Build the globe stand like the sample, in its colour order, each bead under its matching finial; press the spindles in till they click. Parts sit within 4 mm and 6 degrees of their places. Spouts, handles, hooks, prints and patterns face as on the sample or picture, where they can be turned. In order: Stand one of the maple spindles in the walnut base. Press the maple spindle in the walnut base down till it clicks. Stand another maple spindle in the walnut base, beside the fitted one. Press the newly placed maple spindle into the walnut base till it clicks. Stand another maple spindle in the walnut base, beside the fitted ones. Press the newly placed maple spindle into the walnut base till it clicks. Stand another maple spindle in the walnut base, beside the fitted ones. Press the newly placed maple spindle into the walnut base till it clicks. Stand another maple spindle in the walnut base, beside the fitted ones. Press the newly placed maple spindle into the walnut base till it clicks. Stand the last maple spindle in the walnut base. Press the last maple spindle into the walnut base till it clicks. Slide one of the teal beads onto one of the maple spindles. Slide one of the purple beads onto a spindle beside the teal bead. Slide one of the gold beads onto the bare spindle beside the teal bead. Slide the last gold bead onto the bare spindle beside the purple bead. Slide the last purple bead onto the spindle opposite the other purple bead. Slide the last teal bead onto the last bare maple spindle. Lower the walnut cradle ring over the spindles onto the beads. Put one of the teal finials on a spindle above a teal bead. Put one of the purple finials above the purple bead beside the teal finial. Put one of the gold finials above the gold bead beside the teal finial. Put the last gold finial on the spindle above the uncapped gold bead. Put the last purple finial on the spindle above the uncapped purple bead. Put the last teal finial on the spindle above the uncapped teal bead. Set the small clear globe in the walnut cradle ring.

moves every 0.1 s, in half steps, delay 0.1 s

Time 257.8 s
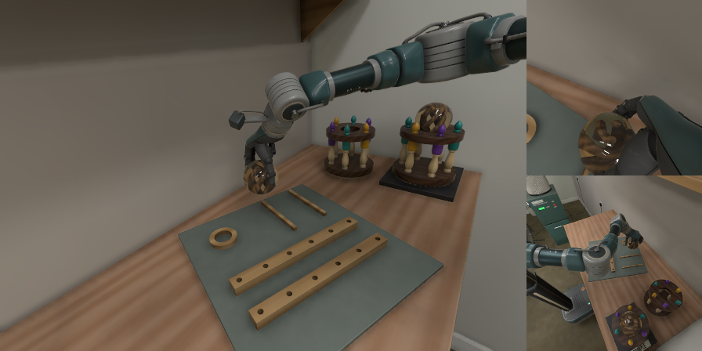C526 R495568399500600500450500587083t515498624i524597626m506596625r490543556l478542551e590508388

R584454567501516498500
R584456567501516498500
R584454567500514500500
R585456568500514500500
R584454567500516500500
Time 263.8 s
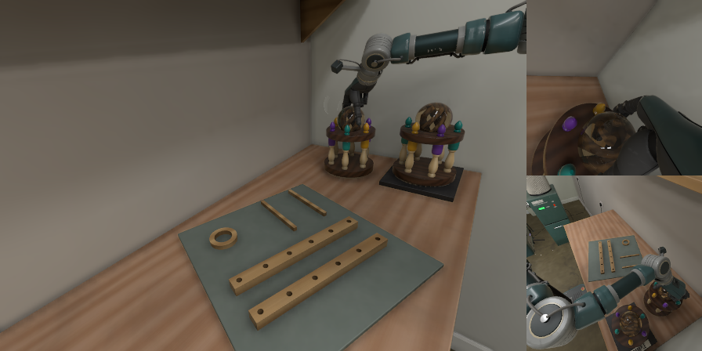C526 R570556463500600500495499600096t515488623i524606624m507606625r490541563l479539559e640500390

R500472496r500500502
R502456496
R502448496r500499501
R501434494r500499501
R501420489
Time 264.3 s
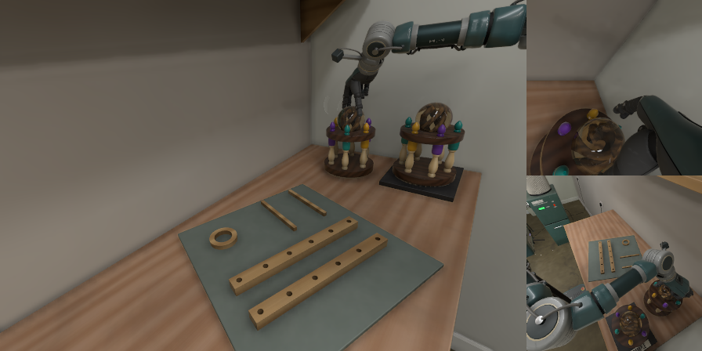C526 R570548463500600501495499600096t515488623i524606624m507606625r490541565l478539560e641499390

R508424464500504500500
R518446433500508500500
R525470408500510500500
R525484397498510499500
R524494395498510499500
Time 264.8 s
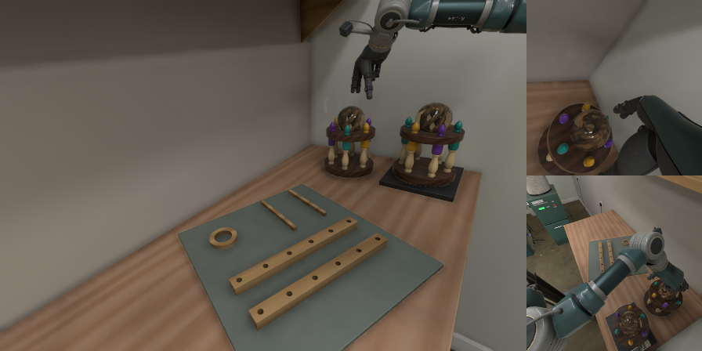C526 R574534450499600501501499600096t515488623i524606624m507606625r490540566l478539560e647496388

R524498396498510499500
R522498409498510499500
R518498427498508499500
R511498452
hold
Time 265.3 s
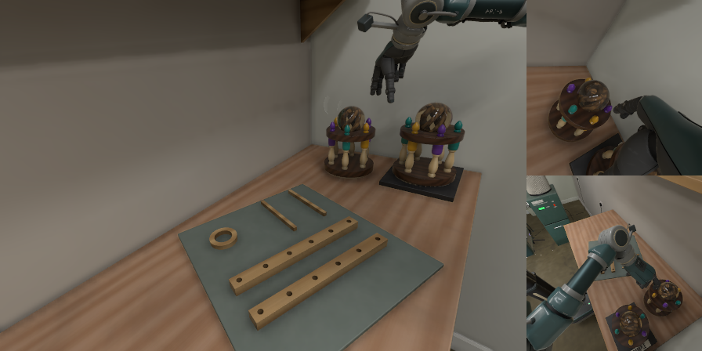C526 R579533428500600501508499600096t515488623i524606624m507606625r490540566l478539560e657495383

hold
hold
hold
hold
hold
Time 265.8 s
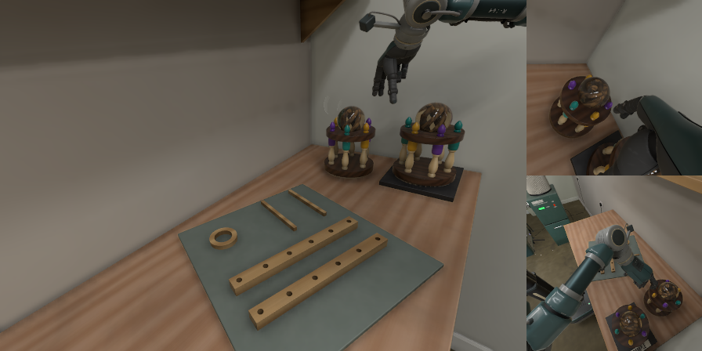C526 R580533427500600500508500600096t515488623i524606624m507606625r490540566l478539560e658495383

hold
hold
hold
hold
hold
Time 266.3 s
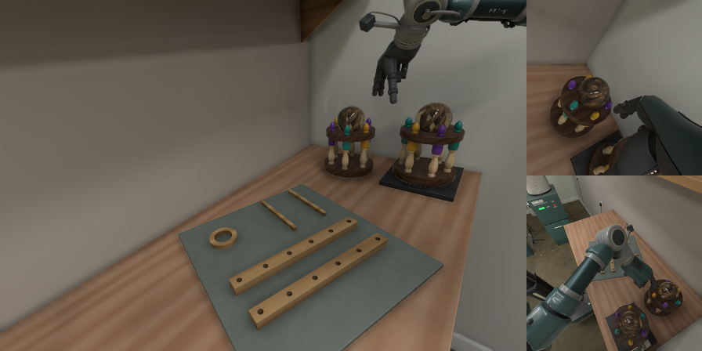C526 R580533427500600500508500600096t515488623i524606624m507606625r490540566l478539560e658495383

done
